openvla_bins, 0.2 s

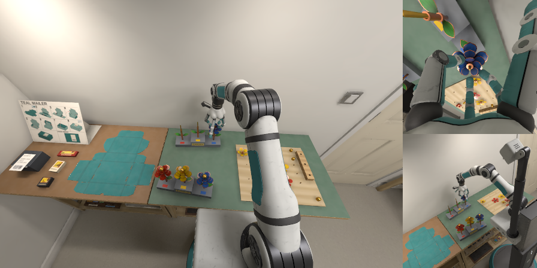R 89 -61 969, 0 64 76, 100 0 0, 42, tips 0 -29 146, 112 -36 130, 17 23 146, -17 24 146, -111 -36 131. Base. Camera 894, 0 -64 -76

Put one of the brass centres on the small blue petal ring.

128 127 127 128 128 128 70 128 128 128 128 128 128 128 128 128 128 128 128 128 128 128 128 128 128
